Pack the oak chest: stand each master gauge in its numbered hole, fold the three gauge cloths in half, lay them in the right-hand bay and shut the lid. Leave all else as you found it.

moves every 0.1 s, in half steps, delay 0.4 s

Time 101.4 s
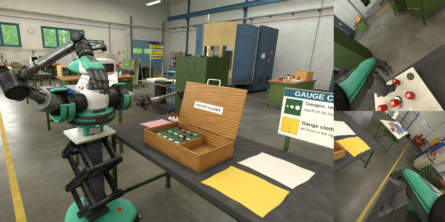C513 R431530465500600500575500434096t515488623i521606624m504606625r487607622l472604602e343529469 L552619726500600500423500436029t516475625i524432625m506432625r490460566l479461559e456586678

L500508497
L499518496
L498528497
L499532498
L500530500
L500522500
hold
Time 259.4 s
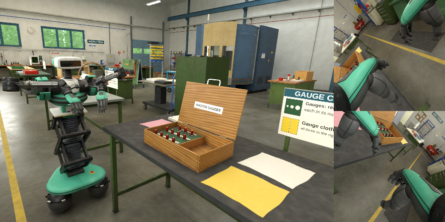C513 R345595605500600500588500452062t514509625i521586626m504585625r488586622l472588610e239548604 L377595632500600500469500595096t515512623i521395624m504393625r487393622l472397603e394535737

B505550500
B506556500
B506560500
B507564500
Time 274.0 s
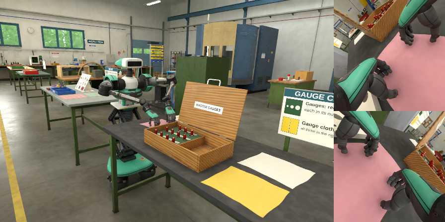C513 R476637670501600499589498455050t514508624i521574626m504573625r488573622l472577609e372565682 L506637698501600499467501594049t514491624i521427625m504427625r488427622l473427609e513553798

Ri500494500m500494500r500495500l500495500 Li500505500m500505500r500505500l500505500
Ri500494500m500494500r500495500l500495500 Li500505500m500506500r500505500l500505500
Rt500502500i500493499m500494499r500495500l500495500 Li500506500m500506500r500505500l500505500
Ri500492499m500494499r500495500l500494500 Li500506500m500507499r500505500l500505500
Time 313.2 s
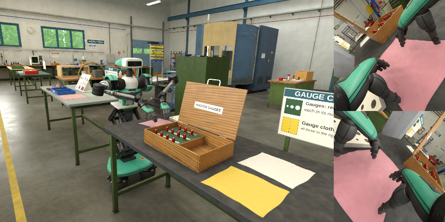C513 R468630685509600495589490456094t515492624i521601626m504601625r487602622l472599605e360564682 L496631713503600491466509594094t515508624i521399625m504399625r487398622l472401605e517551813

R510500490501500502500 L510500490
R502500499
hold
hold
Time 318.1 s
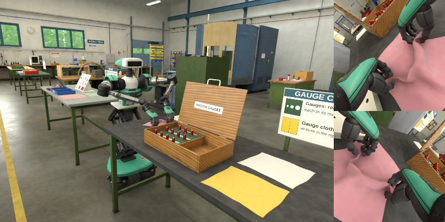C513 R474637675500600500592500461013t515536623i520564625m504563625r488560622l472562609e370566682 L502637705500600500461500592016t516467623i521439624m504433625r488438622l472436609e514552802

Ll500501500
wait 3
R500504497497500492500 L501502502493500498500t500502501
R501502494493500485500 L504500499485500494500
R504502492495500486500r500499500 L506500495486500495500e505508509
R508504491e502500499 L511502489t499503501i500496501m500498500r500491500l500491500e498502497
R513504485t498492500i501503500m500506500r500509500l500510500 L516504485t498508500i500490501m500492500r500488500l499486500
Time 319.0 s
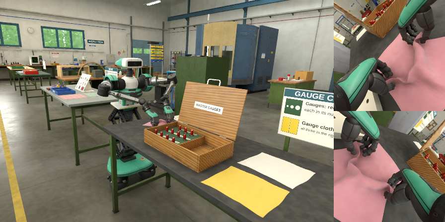C513 R474637675501600500592500461014t515535624i520564625m504563625r488559622l472560609e370566682 L503637705501600500461501592019t516470624i521437625m504434626r488442622l472439609e514552802

R515506483t498487499i501509500m500511499r500515500l499514500 L518504484t498513499i500487500m500488499r500484500l500485500
R516506482t497484499i500511500m500513500r500512500l500516500 L521506484t497511499i500490500m500491500l501489500
R515506483t495486499r500511500l501511500 L519506485t496508499m500495500r500493500
Rt494489499 Lt495504499
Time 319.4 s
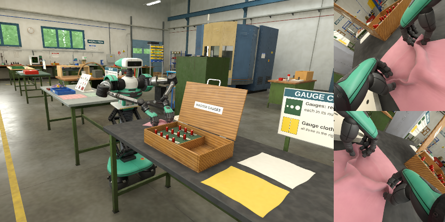C513 R475636674508600497592492461018t517530625i520565625m504562626r488558622l472560609e368567682 L503637704503600492461509592023t516474625i521436625m504435626r488440622l472437609e515553804

R502506493t494493500 Lt494501499
Rt494495500 Lt494499500
Rt494497501 L504504499t494497500
Rt493498501 Lt494496500
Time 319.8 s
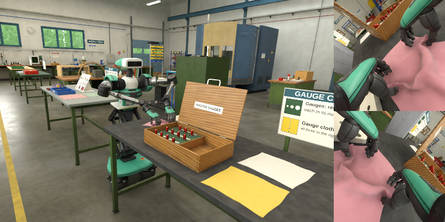C513 R478636672508600497592492461045t518516624i521575625m504576625r488573622l472578610e371567682 L506637701503600492461508592049t518487624i521424625m504424625r487424622l472421609e514553802

Rt493499501 Lt494495500
Rt493500500 L504504499499500498500t496495500
Rt493500500 Lt497495500
Rt493501500 Lt497495500
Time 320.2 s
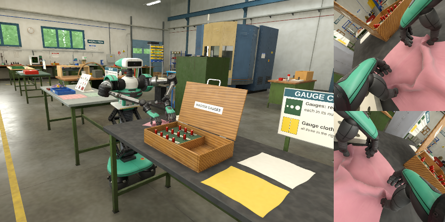C513 R479636671508600497592492461049t517513623i521576625m504577626r487577622l473580610e371567682 L506637700503600492461508592050t516489624i521423625m504423625r487423622l473421609e514554801

Rt493501500 Lt498495500
Rt493502500 Lt498495500
Lt499495500
Rt493502499 Lt499495500
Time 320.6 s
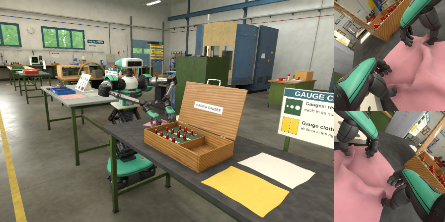C513 R479636672508600497592492461048t516514625i521576625m504577626r487577622l473580610e371567682 L507637701503600492461509592047t513485624i521423625m504423625r487423622l473421609e514554802

Rt493503499
Rt493503499 Lt500495500
hold
Rt498505500i500496500m500496500r500495500l500498500 Lt501494500i500504500m500504500r500505500l500503500
R501506494t500506500i500495500m500494500r500494500l500497500 Lt502493500i500505500m500505500r500506500l500504500
R501504494t501506500r500494500 Lt502498500i500505500m500505500r500506500l500504500
Rt500502500i500496500m500494500r500494500l500497500 Li500505500m500505500r500506500l500504500
Rt500501500i500496500m500494500r500494500l500497500 Li500505500m500505500r500506500l500504500
Ri500496500m500494499r500494500l500497500 Li500505500m500505500r500506500l500504500
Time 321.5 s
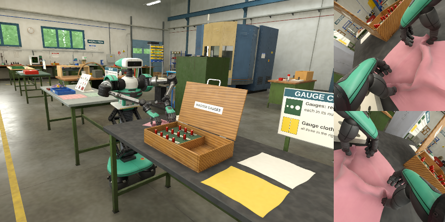C513 R478636672508600497592492461044t515515625i521574625m504574626r487575622l473578610e371567682 L507636701503600492461508592043t513484625i521425625m504425625r488425622l473422609e514554802

Ri500496500m500494499r500494500l500496500 Li500505500m500505500r500506500l500505500
Ri500496500m500495500r500494500l500496500 Li500505500m500505500r500506500l500505500
Ri500496500m500496500r500494500l500496500 Li500506500m500505500r500506500l500505500
Ri500495500m500496500r500494500l500495500 Li500506500m500505500r500506500l500506500
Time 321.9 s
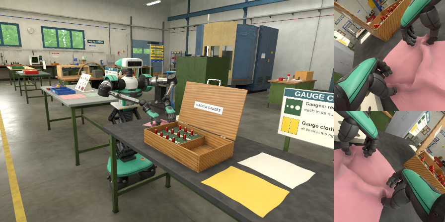C513 R478636671508600497592492461038t516515625i521569625m504567626r488567622l473575610e371566682 L507636700503600492461508592038t514484625i521432626m504432625r488433622l472427609e514554802

Ri500495500m500495500r500494500l500495500 Li500506500m500505500r500506500l500506500
Ri500495500r500494499l500494500 Li500506500m500505500r500506499l500506500
Ri500495500m500495500r500494499l500494500 Li500506500m500505500r500506499l500506500
Ri500495500m500495500r500494500l500494500 Li500506500m500506500r500506500l500506500
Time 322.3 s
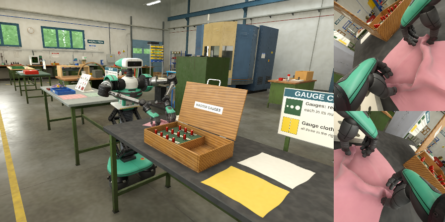C513 R478636671508600497592492461033t516515625i521564625m504561625r487560622l473570610e371566682 L507636700503600492461508592032t514484625i521437626m504437625r488440622l472433609e514554802

Ri500495500m500495500r500495500l500494500 Li500506499m500506500r500505500l501506500
Ri500495500m500495500r500496500l500494500 Li500507499m500506500r500504500l501506500
Ri500495500m500495500l500494500 Lm500506500l500506500
Ri500494500m500495500l500494499 Lt501487499m500502499
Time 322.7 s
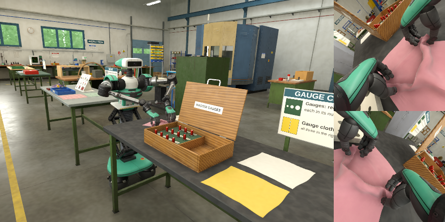C513 R478636671508600497592492461026t516515625i521558625m504555625r487552621l472562610e371566682 L507637700503600492461508592024t514484625i521446626m504444626r487448621l472442610e514554802

Ri500494499m500497500l500494499 Lt502476496i499507497m501504497
Rt499515498m500499499l501495500 Lt503465491i498511494m501506496
Rt499510500i500499500m500499500l501499500 Lt503469490i498512494m501508497
Rt499512499m500499500l501499500 Li498510495
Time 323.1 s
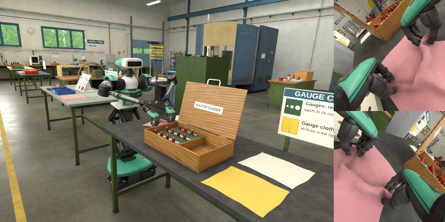C513 R478636671508600497592492461020t516515625i521552626m504548625r487547622l472554610e371566682 L507637700503600492461509592016t514484625i521453624m504452626r487453622l472449610e514554802

Rt501519496i499493497m500497498 Lt503472490
Rt502530491i499487494m501494496 Lt504472490
Rt503529490i499487494m501494497 Lt504472489i498512494
hold
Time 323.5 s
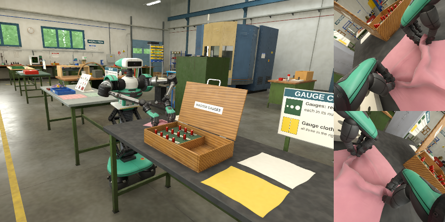C513 R478636671508600497592492461010t516522625i521547625m504546625r487547622l473549609e371566682 L507637700503600492461509592000t515471624i522458623m505455624r487453622l472450610e514554802

Rt503527490m500496498
Rt503527490
hold
hold
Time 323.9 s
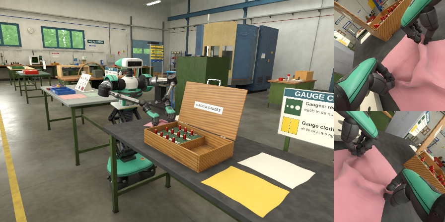C513 R478637671508600497592492461000t515530624i519544623m506543624r487547622l473549609e371567682 L507637700503600492461509592000t514469624i521456623m506455624r487453622l472450610e514554802

hold
R500498500 L502498499
R500492500 L500492500
R502486499 L500486500
R500480500i499486493 L500480500i498509495
R500478500 L500478500
R500478500 L500478500
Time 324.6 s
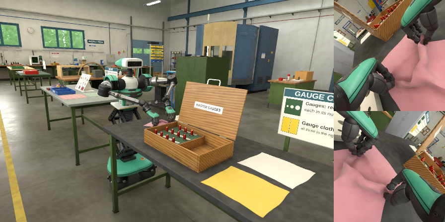C513 R478636671508600497592491461000t516531624i520546624m506544624r487547622l473549609e371567682 L507637700503600492461509592000t514465623i521459622m506455625r487453622l472451610e514554802

R500478500t502526490 L500478500e498484504
R500478500 L500478500e497482502
R500478500 L498478501
R498478501 L498480501
